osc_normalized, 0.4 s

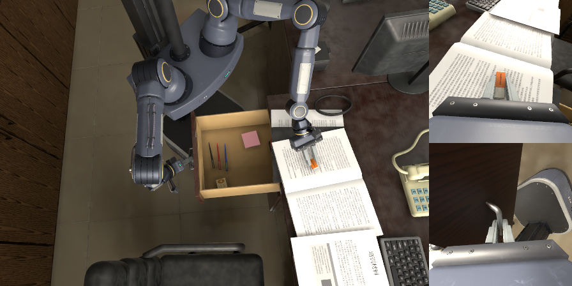R 225 -290 80, 6 80 -60, -49 -50 -72, 10. L 663 -14 266, 68 -31 -67, -41 -91 0, 21. Camera 675 -462 1438, -28 21 -94, 76 65 -8

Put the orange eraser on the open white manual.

[-0.013, 0.020, 0.010, 0.023, -0.001, 0.014, 1.00, 0.002, -0.003, -0.006, 0.000, 0.000, 0.000, 0.99]
